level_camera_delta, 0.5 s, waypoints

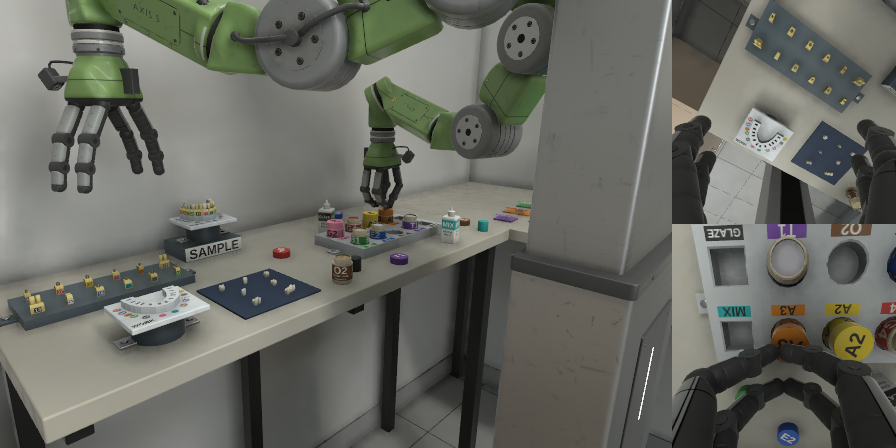R 113 240 1109, 1 100 2, -70 2 -71, 0, tips 18 -11 143, 18 4 141, -18 6 144, -18 -7 144. L -300 96 622, 0 100 0, 23 0 97, 126, tips 18 74 147, 18 -74 147, -18 -74 147, -18 74 147. Base. Camera 304, 0 26 97, 100 -1 0

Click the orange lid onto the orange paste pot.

R492490531498501501534t501486503i500522505m500520503r500482503 L498501501500500500500 B500500500
